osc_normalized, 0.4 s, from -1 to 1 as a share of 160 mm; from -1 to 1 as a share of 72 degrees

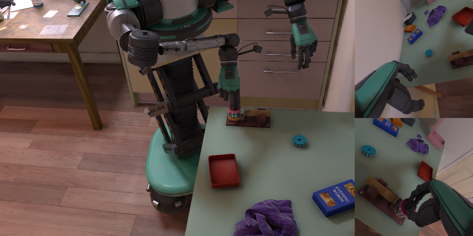R 412 44 85, 0 0 -100, 88 -47 0, 19, tips 16 31 124, 24 65 125, 6 64 125, -10 41 57, -22 41 52. L 426 300 180, 1 1 -100, -97 23 0, 54, tips 15 -12 124, 24 -81 126, 6 -81 125, -10 -41 66, -21 -39 60. Base. Camera 1336 -498 993, -70 24 -67, 41 91 -10

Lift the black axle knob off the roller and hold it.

[-0.014, -0.001, -0.002, 0.001, -0.007, 0.616, 0.93, 0.000, 0.000, 0.000, 0.000, 0.000, 0.000, 0.000, 0.000, 0.000, -0.006, 0.009, -0.007, 0.000, 0.000, 0.000, 0.000, 0.000, 0.000, 0.000, 0.000, 0.000, -0.12, 0.000, 0.000, 0.000, 0.000, 0.000, 0.000, 0.000, 0.000, 0.000, 0.000, 0.000, 0.000, 0.000, 0.000, 0.000, 0.000, 0.000, 0.000]
